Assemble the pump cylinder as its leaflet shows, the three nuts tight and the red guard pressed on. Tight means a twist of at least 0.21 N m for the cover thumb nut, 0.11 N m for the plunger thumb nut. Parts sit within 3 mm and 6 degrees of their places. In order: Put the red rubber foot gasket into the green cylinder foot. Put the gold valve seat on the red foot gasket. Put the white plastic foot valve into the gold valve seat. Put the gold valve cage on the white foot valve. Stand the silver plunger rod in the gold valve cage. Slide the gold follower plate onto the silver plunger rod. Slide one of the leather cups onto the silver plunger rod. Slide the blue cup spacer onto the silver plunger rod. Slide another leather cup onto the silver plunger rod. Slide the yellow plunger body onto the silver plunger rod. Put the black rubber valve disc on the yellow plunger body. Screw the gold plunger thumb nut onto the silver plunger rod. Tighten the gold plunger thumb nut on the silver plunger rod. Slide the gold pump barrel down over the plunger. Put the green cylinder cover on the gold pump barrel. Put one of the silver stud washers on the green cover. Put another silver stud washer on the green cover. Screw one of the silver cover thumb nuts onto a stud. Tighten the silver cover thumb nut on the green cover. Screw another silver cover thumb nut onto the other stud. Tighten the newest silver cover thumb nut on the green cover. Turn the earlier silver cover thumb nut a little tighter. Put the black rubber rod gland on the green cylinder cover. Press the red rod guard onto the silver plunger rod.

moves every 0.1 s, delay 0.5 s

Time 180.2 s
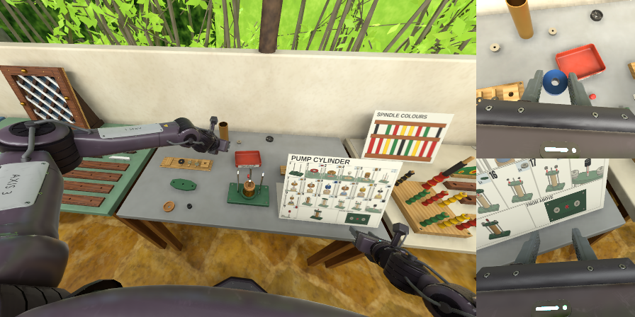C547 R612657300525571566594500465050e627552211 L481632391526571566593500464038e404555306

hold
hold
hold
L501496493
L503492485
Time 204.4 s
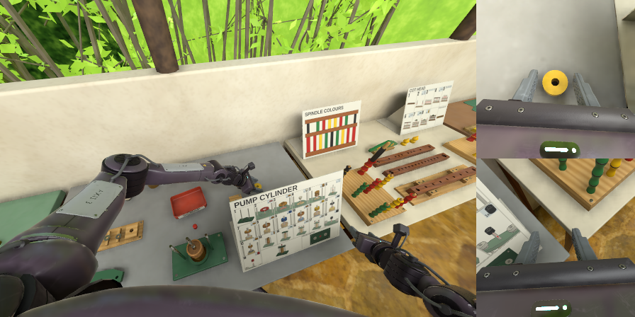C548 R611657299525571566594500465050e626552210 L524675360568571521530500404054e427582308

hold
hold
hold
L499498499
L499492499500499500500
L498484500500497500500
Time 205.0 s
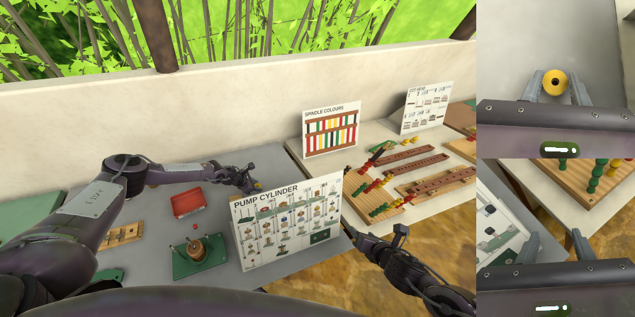C548 R611657299525571566594500465050e627552210 L524675360568571521530500405039e427582308

L495472502500491500500
L492461504500485500500
L484455506500480500500
L477452509500477499500
L472452511500477500500
L469453512500477500500e483478497
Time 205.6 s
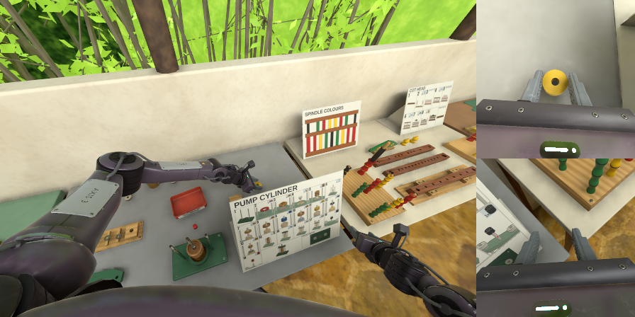C548 R611657299525571566594500465050e626552210 L524670361566571524534500406039e425580309

L469453513500476500500e485480497
L469455513500477500500e490482498
L472459511499479500500e496485500
L476464510499481500500e500489502
L481474507500486501500e503490503
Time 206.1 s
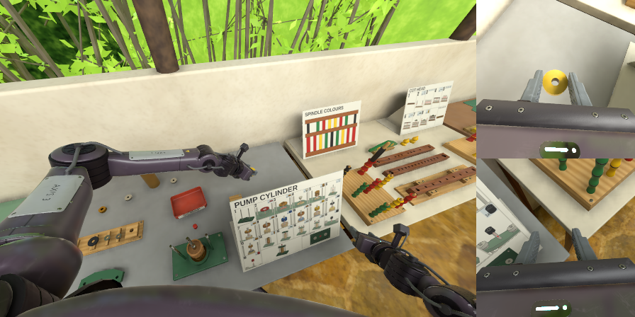C548 R612657299525571566594500465050e627552210 L513645366552571548568500427039e411571307

L487483504500491501500
L493491502500495500500
hold
L499500499
hold
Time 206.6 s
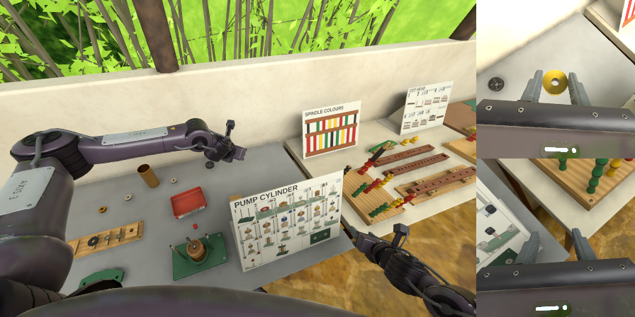C548 R612657300525571566594500465050e627552210 L498623372530571564591499459039e405561305

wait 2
B497500503
B488500512
B474500524
B462500536
B452499546
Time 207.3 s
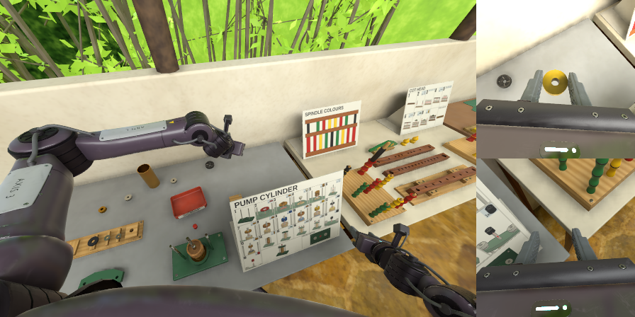C548 R612657299525571566594500465050e627552210 L496620373525571566594500465039e406559306

B444499553
B440499557
B440498557
B443498555
B448498550
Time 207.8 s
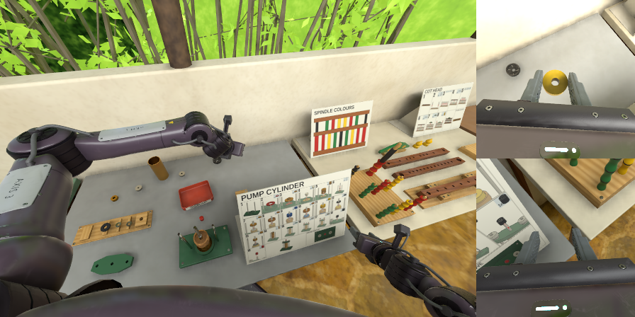C548 R611657298525571566594500465050e626551207 L495620372525571566594500465039e404559303

B456499543
B467499533
B479500521
hold
hold
